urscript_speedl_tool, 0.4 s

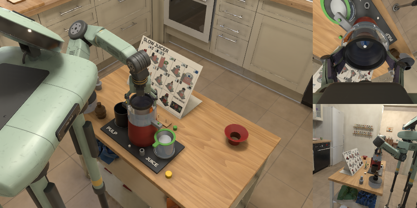R -69 860 902, 0 99 17, -100 1 -5, 99. Base. Camera 1100, 0 70 72, 100 1 0

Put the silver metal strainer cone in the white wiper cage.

speedl(in_tool([0.002, -0.001, 0.010, 0.00, 0.00, 0.00]), a=5)
rq_move(58)
set_base([0.000, 0.000, 0.000])
